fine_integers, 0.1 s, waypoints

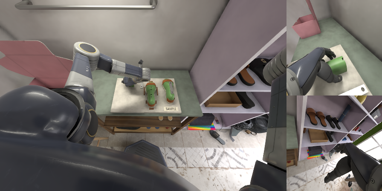R 283 -442 327, 9 4 -100, 92 -38 7, 96, tips 15 -12 123, 21 106 124, 4 106 125, -13 107 122, -28 104 102. L 523 322 53, 39 16 -91, 38 -92 0, 68, tips 15 -5 125, 24 -88 125, 6 -88 125, -10 -40 64, -22 -39 58. Base. Head 23 57. Camera 98 28 648, 49 21 -84, 40 -92 0
28267,-44191,32749,25945,17364,1539,9600,1494,-1202,12307,2112,10564,12424,394,10632,12533,-1255,10667,12163,-2814,10436,10223,52334,32228,5273,-29348,-5794,-6407,6841,1497,-475,12454,2417,-8811,12528,608,-8819,12538,-979,-4011,6447,-2162,-3893,5838,0,0,0,4074,10027

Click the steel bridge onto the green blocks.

28256,-44143,32782,25940,17360,1552,9600,1492,-1200,12307,2112,10562,12425,393,10631,12533,-1256,10666,12164,-2814,10434,10224,52331,32229,6272,-29384,-5729,-6445,6908,1515,-492,12447,2414,-8833,12527,604,-8841,12540,-984,-4027,6533,-2072,-3909,5976,30,-18,2,3919,9981
